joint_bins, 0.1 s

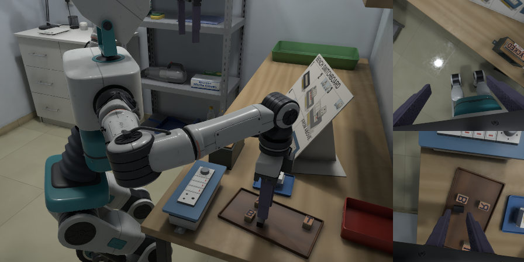R joints 36 102 -27 99 -79 98 -131, 328 -548 62, 0 0 -100, 72 70 0, 36. L joints 159 9 -124 70 -23 105 -132, 367 69 340, 0 0 -100, 0 -100 0, 128. Torso joints 194. Base. Camera -47 -1021 595, 33 81 -49, 93 -38 1

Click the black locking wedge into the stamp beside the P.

128 129 125 129 128 125 128 71 128 128 128 128 128 128 128 255 128 128 128 128
